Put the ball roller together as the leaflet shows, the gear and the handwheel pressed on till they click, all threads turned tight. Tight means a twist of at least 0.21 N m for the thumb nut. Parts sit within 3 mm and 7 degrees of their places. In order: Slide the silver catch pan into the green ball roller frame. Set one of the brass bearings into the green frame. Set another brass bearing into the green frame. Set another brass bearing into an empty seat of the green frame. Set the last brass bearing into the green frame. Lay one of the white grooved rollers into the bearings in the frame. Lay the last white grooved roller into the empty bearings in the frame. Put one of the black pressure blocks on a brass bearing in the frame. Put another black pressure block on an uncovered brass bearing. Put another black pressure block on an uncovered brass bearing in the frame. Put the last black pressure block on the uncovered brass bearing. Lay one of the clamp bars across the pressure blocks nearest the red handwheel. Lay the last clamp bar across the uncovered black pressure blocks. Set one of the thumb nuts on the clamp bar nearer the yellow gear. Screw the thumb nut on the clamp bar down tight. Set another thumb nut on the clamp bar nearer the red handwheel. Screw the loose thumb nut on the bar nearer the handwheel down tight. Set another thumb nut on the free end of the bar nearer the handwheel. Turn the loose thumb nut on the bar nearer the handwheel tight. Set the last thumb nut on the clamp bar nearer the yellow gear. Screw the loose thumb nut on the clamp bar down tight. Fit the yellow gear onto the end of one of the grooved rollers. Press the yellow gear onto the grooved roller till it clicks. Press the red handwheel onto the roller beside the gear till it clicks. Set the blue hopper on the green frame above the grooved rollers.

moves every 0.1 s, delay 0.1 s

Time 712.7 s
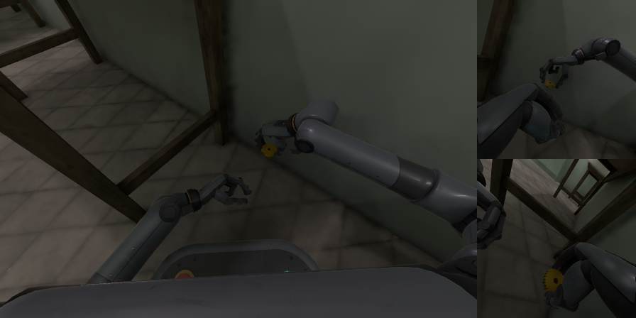C555 R525632350499600499421500561041t517517623i526574625m506575624r486543556e613585276 L506638310590541483475515404011t517467623i525440624m506440625r487460567e416614216 E497556

R500493500e501493501 L500493500e500494500
R500490500e500490500 L500490500e500490500
R500487500e500487500 L500488500e500487500
R500484500e500484500 L500485500e500484500
R500481500e500482500 L500481500e500481500
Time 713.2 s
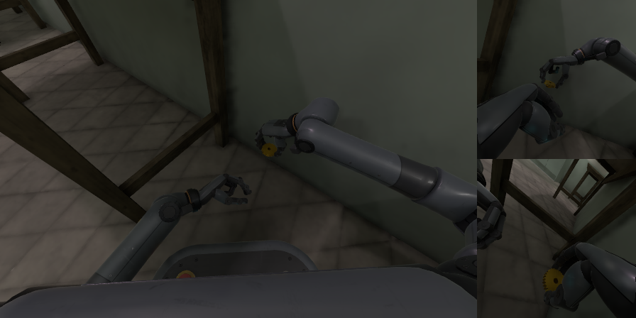C555 R525632349499600499421500561041t517517623i526574625m506575624r486543556e613584276 L506638310590541483475515404011t517467623i525440624m506440625r487460567e416614216 E497556

R500479500e500479500 L500478500e499479500
R500476500e500478500 L500476500e499479500
R500475500e501478501 L500475500e500479499
R500476500e500478501 L500477500e500479499
R500478500e500479500 L500479500e500479500
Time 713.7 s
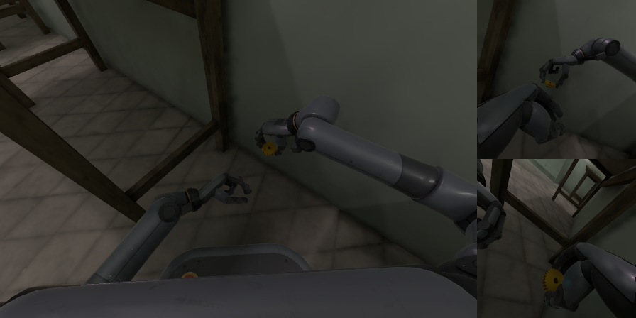C555 R525630350499600499421500561041t517517623i526574625m506575624r486543556e613584277 L506636310590541483475515404011t517467623i525440624m506440625r487460567e415614216 E497556

R500479500e500479500 L500480500e500479500
R500480500e500480500 L500480500e500479500
R500480500e500480500 L500479500e500479500
R500480500e500479500 L500479500e500479500
R500479500e500478500 L500479500e500479500
